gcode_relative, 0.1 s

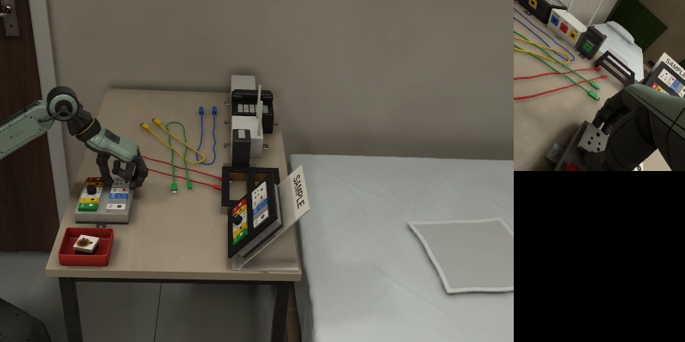R 383 360 51, 0 0 -100, 84 54 0, 39, tips 20 26 149, 31 84 150, 8 84 149, -14 52 67. Base. Camera 1308 -698 1013, -38 74 -55, 87 49 6

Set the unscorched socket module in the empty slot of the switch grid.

G91 G1 X0.0 Y0.0 Z0.0 A0.0 B0.0 C0.0 S26.1
M100 (thumb) 0.0 -10.1 2.0
M100 (index) 0.1 5.0 1.0
M100 (middle) -0.9 4.1 1.0
